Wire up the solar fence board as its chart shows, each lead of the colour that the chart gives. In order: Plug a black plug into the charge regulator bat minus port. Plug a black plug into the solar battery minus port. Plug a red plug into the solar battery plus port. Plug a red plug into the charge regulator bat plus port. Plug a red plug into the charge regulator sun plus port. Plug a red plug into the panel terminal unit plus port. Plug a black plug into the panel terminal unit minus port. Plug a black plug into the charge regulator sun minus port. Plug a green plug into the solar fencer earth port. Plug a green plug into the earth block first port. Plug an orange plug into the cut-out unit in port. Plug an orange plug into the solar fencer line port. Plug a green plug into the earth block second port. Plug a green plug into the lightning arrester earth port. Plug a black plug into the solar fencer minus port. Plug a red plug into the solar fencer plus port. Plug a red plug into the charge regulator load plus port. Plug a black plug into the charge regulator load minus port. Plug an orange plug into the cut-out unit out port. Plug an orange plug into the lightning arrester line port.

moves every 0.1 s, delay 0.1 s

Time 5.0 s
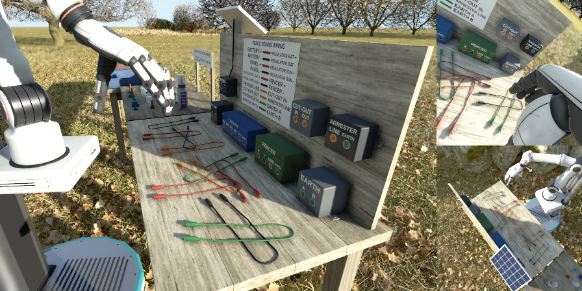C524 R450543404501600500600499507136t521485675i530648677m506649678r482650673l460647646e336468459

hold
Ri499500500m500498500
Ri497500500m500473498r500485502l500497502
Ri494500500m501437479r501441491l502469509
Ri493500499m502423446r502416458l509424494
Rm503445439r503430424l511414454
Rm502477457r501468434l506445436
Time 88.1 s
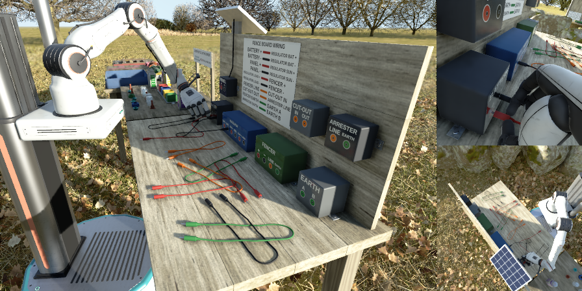C524 R486617600541591506537489408001t524550655i526582658m509564589r486562579l468560572e407490561

Ri500499499
Rt501510495i501492495m499500502r500501501l501500501
Rt503520490i504484490m500500496r500500496l501500496
Rt504526486i505477485
Rm500500495r500500496l501501496
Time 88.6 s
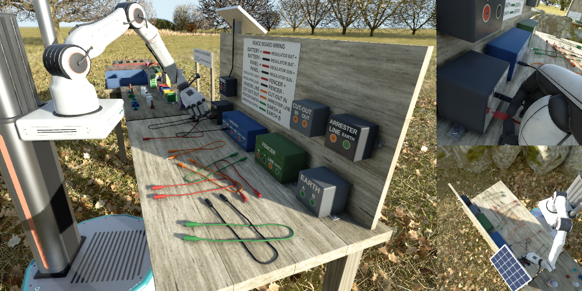C524 R486617600541591506537489408000t524553654i528579656m509562603r486557592l470556583e407490561

Ri500476484m500500496r500500496l501501496
Rm500500496r500501496
Rm500500496r500501496l500501497
Rm500500496r500501496l500501497
Rm500500496r500501496l500501497
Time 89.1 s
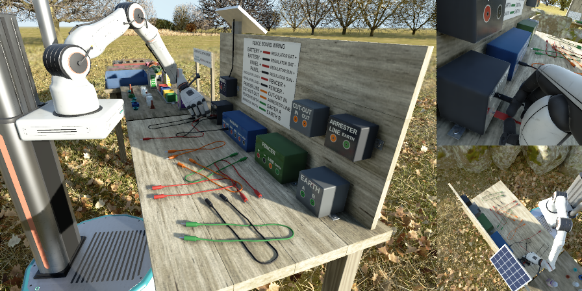C524 R486617600541591506537489408000t523554654i526578657m509562596r486557585l470557577e407490561

Rm500500496l500501497
Rm500501496r499502498
hold
hold
R500499499m500501499r500502498l500501499
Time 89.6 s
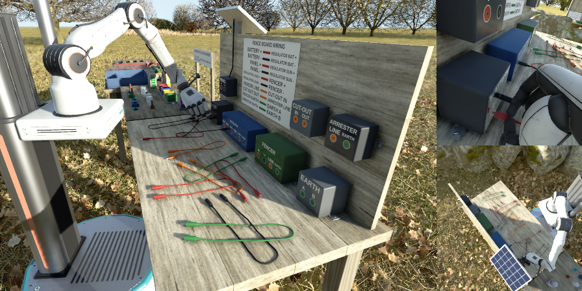C524 R486617600541591506537489408000t523554654i526578657m509563589r486560580l469559573e407490561

hold
R501500499
R502500499
R503499500
R504500500
R505500501
R507499501
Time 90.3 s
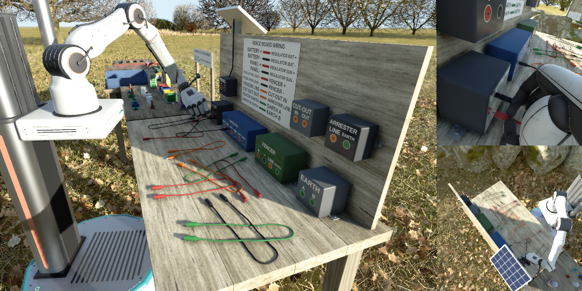C524 R486617600541591506537489408000t522554654i526578657m509564589r486561579l469560572e407491561

R508499501
R509498502
R510498502
R511498502
R512499503
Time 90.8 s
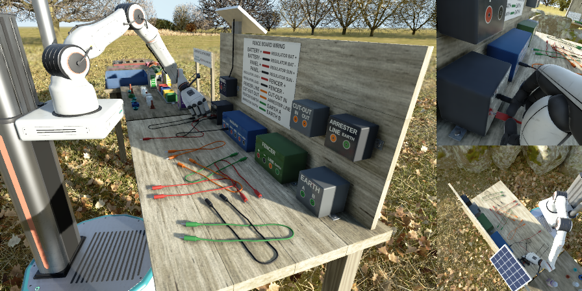C524 R487617600541591506537489408000t520554654i526578657m509564589r486561579l469560572e407491561

R512499503
hold
R511499502
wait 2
R510499502
R510499503
hold
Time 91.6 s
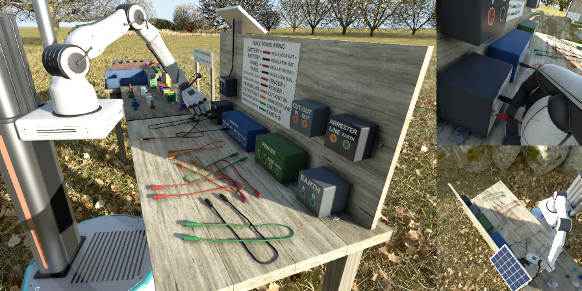C524 R488616600541591505537489408000t518554653i526578657m509564589r486561579l469560572e408492562

R511499503
R512499503
R513499503
hold
hold
hold
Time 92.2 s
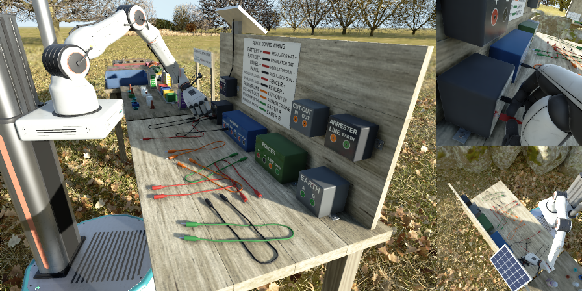C524 R489616601541591506537489408000t519554653i526578657m509564589r486561579l469560572e408492562

hold
R509499502
hold
R510499502
R511499502
R512499503
hold
R511499502
hold
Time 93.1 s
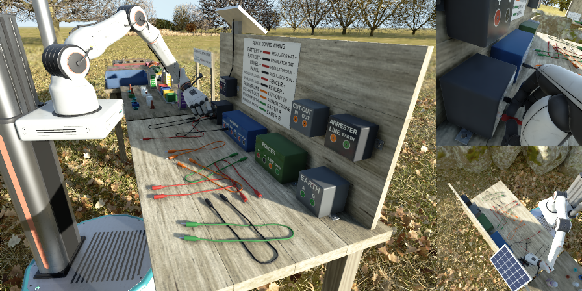C524 R490616601541591506537489408000t519554653i526578656m509564589r486561579l469560572e408493562

hold
R505499500
R503499499
R501499499
R500499498
hold
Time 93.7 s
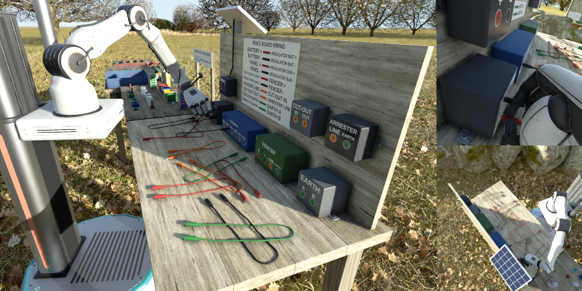C524 R490616601541591506537489408000t521554654i526578656m509564589r486561579l469560572e408492562

hold
R500499499
R499499498
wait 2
Rt505519490i504482489
Rt501507497i501494497
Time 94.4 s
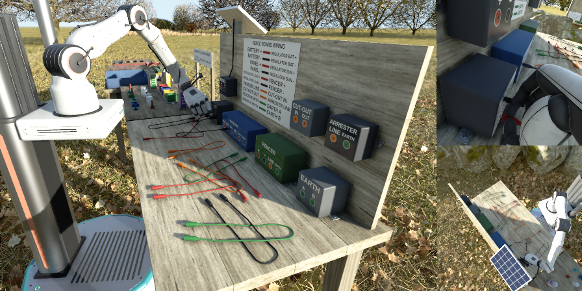C524 R490616601541591506537489408000t521553654i526578657m509564589r486561579l469560572e408492562

Rt500499500i500501500
Rt500498500
Ri500502500
Rt501499500
hold
Ri499502500
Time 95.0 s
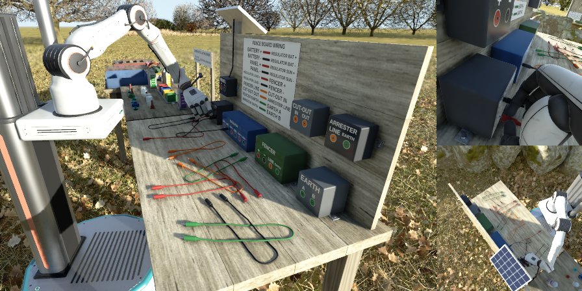C524 R490616601541591506537489408000t521550654i526580656m509564589r486561579l469560572e408492561

R499500499
R497500498
R495500497t500501500
R493500497
R493500496t499501499
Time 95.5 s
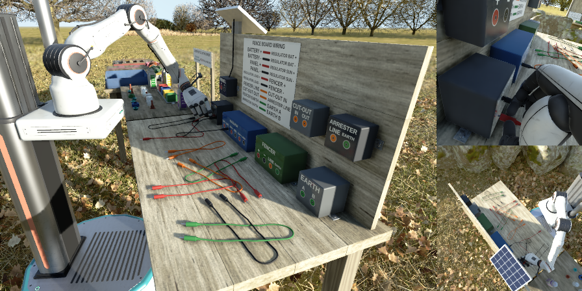C524 R489616601541591506537489408001t522550654i526581656m509564589r486561579l469560572e408491561

hold
hold
R500499499r501500500l499500500
Ri500501501
R499499499
R497500498r499500500l501500500
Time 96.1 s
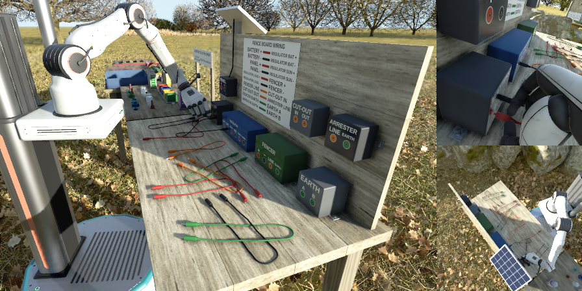C524 R487616600541591506537489408001t521550654i526581657m509564589r487561579l468560572e407490561

R496502498
R497501498
Ri499500500
R499500499
Rt501501500i500499500
Rt503502501i500497500m499498517r500496515l502496513
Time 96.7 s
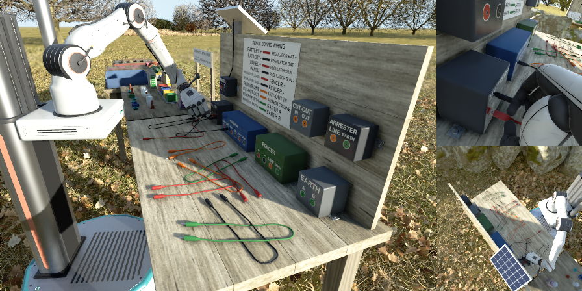C524 R486617600541591506537489408001t521551653i526581657m509564589r486561579l468560572e407490562

Rt503504501i500495500
Rt503503499i501496498m500499513r500498511l501497510
Rt503512494i503488492m500501500r500501499l500500499
Rt504521488i504480486m500500495r500500496l501500496
Rt504521489r500500496
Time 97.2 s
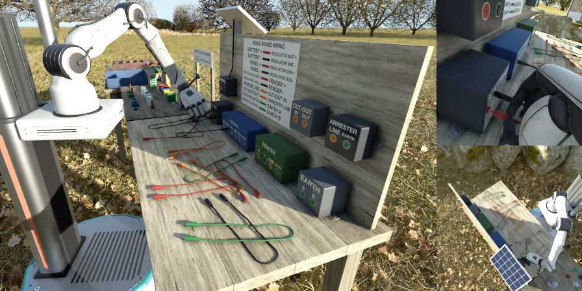C524 R486617600541591506537489408000t523553653i527578656m509562603r486557592l470556583e407490562

Rt505523488i504478486m500500495r500500496l501501496
Rm500500496r500500496
Rm500500496r500501496l501501497
Rt505524487m500500496r500501496l500501497
Rm500500496r499501496l500501497
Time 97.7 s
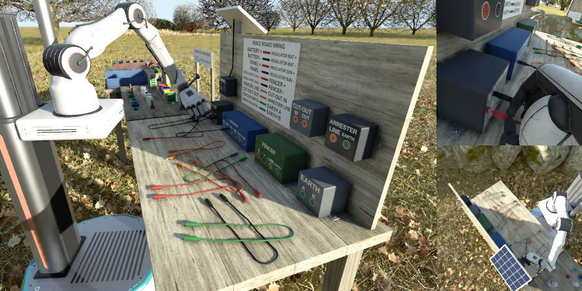C524 R486617600541591506537489408000t523554653i526577655m509561596r486557586l471557577e407490562

Rm500500496r499501496l500501497
Rm500501496l500501497
R501498500
Rm500502498r500502498l500501498
hold
R502498500
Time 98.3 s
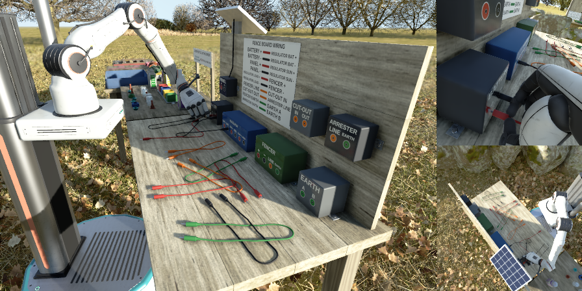C524 R486617600541591506537489408000t523554654i526577655m509563589r486559580l469559572e407490562

Rr499502499
R503499501
R504499501
R505499501
R506499502
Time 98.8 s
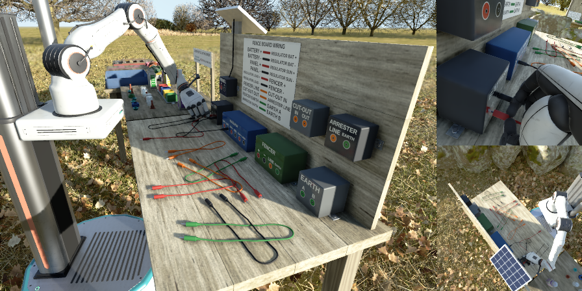C524 R486618600541591506537489408000t522554654i526577655m509564589r485561579l469559572e407491562

R507499502
R508498502
R509498503
R510498503
R510498502
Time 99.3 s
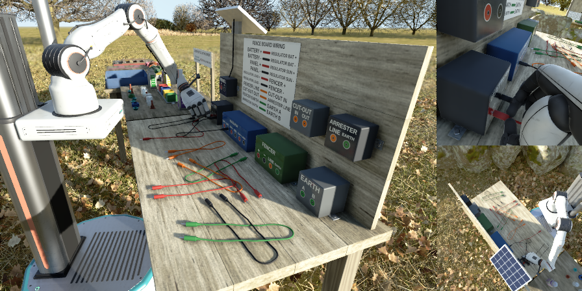C524 R487617600541591506537489408000t521554654i526577655m509564589r485561579l469559572e407491562

R510498502
R512498502
R513499502
R512499502501499500500
hold
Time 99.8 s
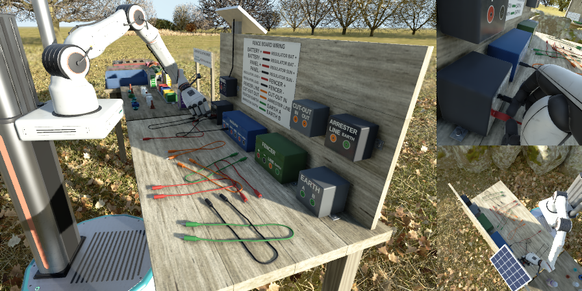C524 R488617600542591505537489408000t519554653i526577655m509564589r485561579l469559572e408492562

hold
R506499500
R501499499
R498499498
R497500497
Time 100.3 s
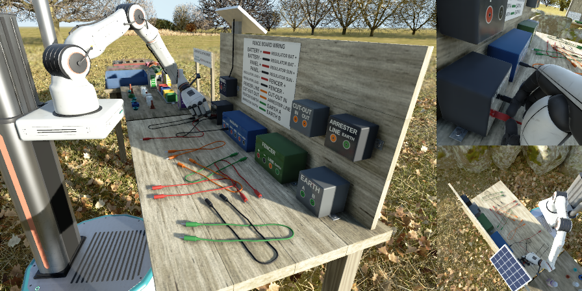C524 R487617600542591506537489408000t520554654i526577655m509564589r485561579l469559572e407491562

hold
hold
R500499499i505478487
R502499499t506517491i503485492m500500503r500499502l501499502
Rt504503497i500499498m500500506r500499506l501497508
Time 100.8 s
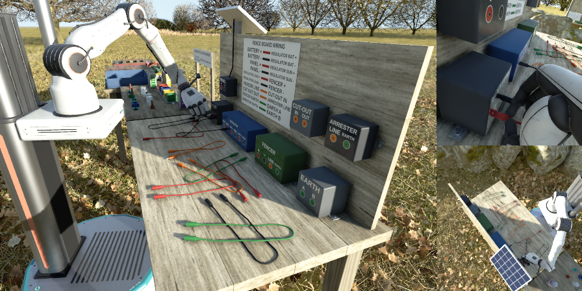C524 R487617600541591506537489408000t521554654i526577655m509564589r485561579l469559572e407491561

Rt504493501i499510501m500496511r501495510l501498508
Rt504491501i498512501m500498512r500497511l501498509
R500499499t503491501i498512502
Rt501496500i498510502m500502505r500500503l501499504
Rr500500502
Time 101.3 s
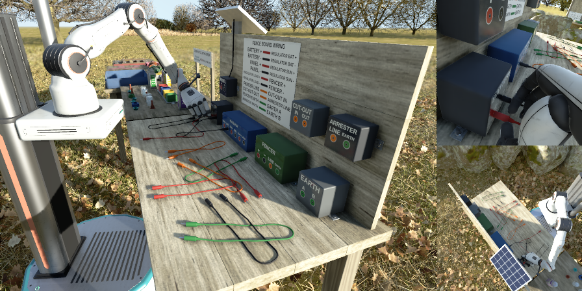C524 R487616600542591506537489408009t525544655i525588656m509561604r486557592l470556583e407490561

R500500499t499501500m500500502l500500501
R496492497i499503502
R490483495501498500500
R483475496501492500500t500501500i500498500
R476472497501485501500i501496499
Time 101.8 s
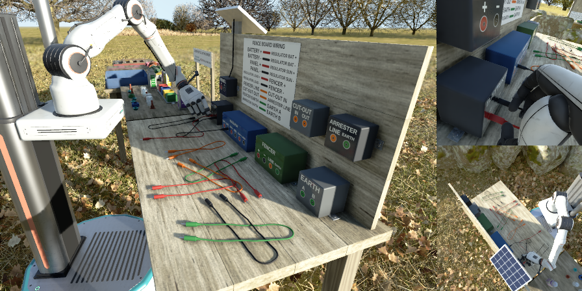C524 R484612599541591508540490409011t524545654i524593658m509562606r486557594l470556585e405487560

R472474499501482501500
R470477500501481501500
R468480502501481501500
R468482503501482501500i500499500
R467484503502482501500
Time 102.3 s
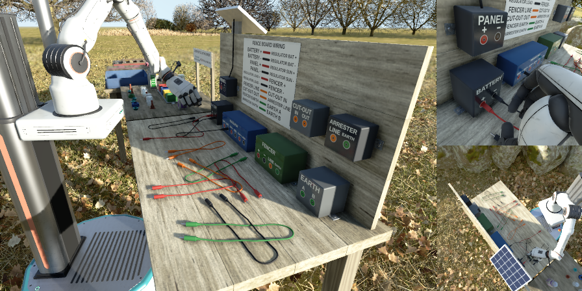C524 R468599601535591523569492428008t524546654i525589657m509562606r486557594l470556585e394466549

R467485503502482502500
R466487504501481502500
R466488505501481502500
R466489505501482502500
R466490505501482502500
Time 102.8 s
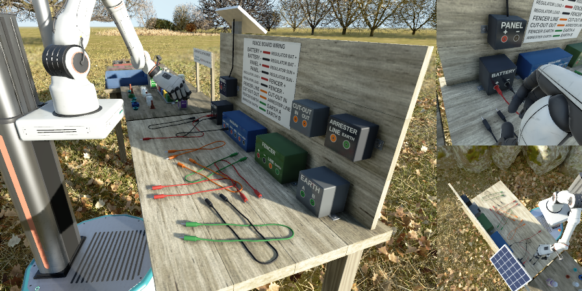C524 R449592605522591536590495457008t524546654i525588657m509562606r486557594l470556585e384454537

R465492506501481502500
R465494506501481502500
R465495506501481502500
R467497506501482503500
R473501505501485503500
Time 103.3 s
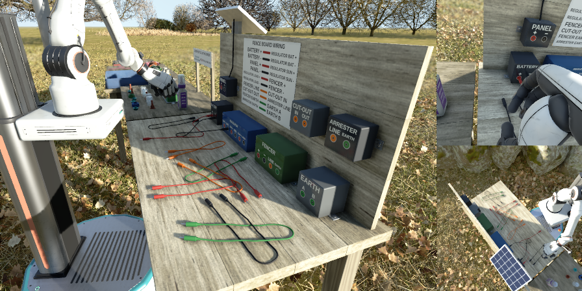C524 R429589609506591541600498490008t524546654i525588657m509562606r486557594l470556585e377448527

R482503503501489502500
R492502501
R498500500
hold
R501499499500500500500
R501499499
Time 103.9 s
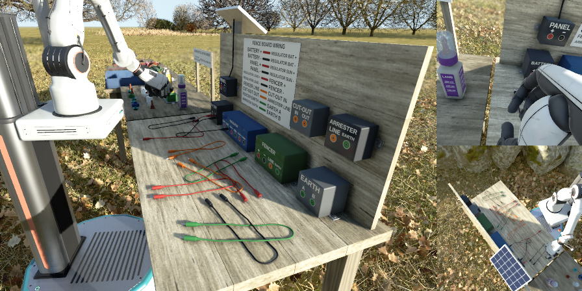C524 R422590611499591542600500503008t524546654i525588657m509562606r486557594l470556585e376447524

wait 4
R501499499
hold
hold
hold
B499498500
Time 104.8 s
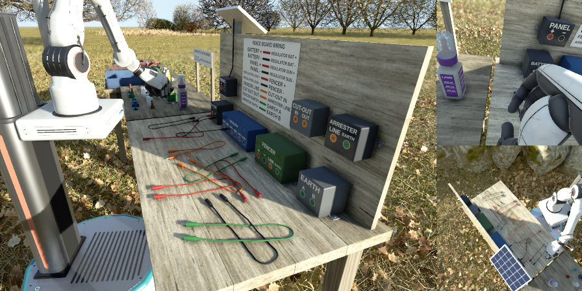C524 R423590611499591542600500503008t524546654i525588657m509562606r486557594l470556585e376447524

B498491500
B496480500
B493470500
B491461500
B489454500
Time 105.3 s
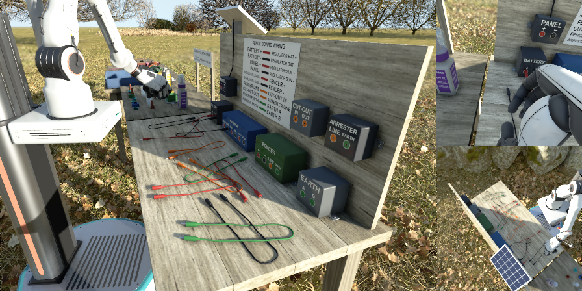C524 R421590601499591542600500503008t524546654i525588657m509562606r486557594l470556585e375447516

B488447500
B486442500
B485438500
B485436500
B485434500
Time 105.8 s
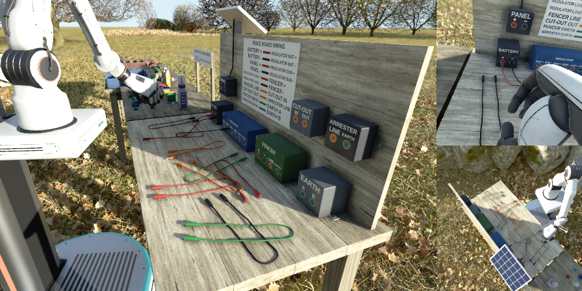C524 R416590569499591542600500503008t524546654i525588657m509562606r486557594l470556585e370447486

B485436500
B485438501
B487443501
B488449500
B490456500
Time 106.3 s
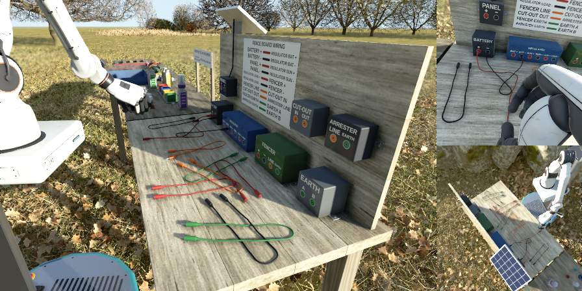C524 R410590535499591542600500503008t524546654i525588657m509562606r486557594l470556585e364447451

B491462500
B493472500
R500500500 B495481500
B498491500
hold
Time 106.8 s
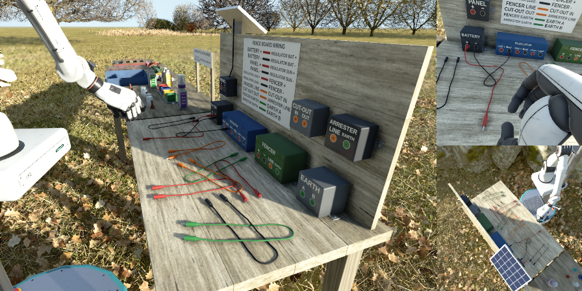C524 R408590519499590543600500504008t524546654i525588657m509562606r486557594l470556585e361447432

hold
hold
hold
R502499500500497500500
R505500503500493500500
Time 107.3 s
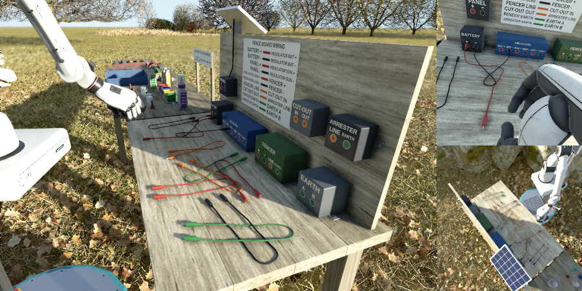C524 R408590519498591542600500504008t524546654i525588657m509562606r486557594l470556585e361447432

R508501505500489500500
R509502506500487500500
R509502506501487500500
R508502505501488500500
R508502505500489500500
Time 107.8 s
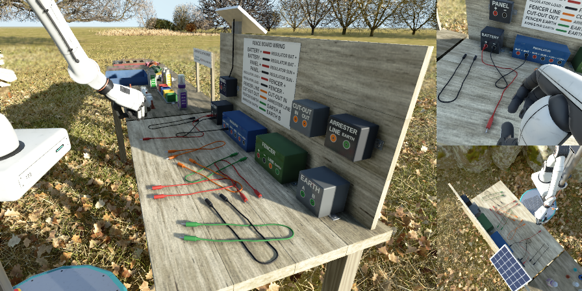C524 R412591522489591541597500526008t524546654i525588657m509562606r486557594l470556585e366447432

R508501505500489500500
R507501504501489500500
R506502503501491500500
R506502504501491500500
R506502505501491500500
